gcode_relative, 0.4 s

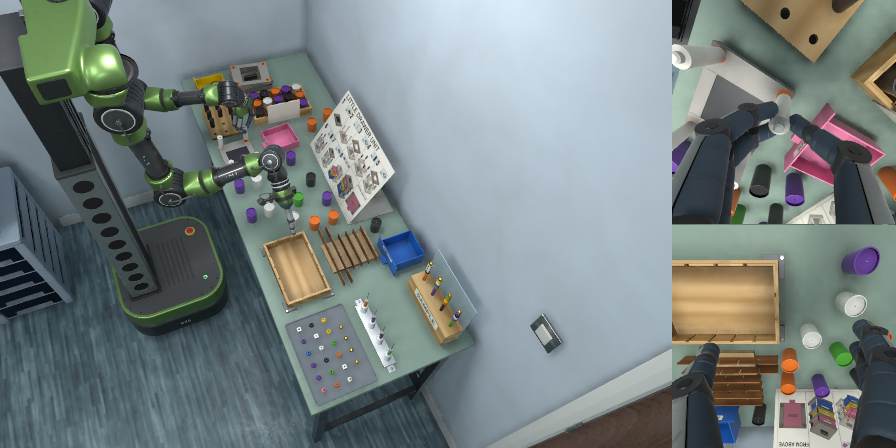R 458 -385 179, 0 0 -100, -9 100 0, 126, tips 0 -75 146, 12 74 147, -12 74 147. L 480 108 101, -4 -2 -100, 87 49 -4, 8, tips 0 12 144, 12 -14 146, -12 -13 146. Base. Camera 140 -1304 1669, 27 46 -84, 91 -40 7

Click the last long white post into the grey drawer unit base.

T2 G91 G1 X0.5 Y0.3 Z-16.1 A-0.1 B0.2 C0.0 S0.0
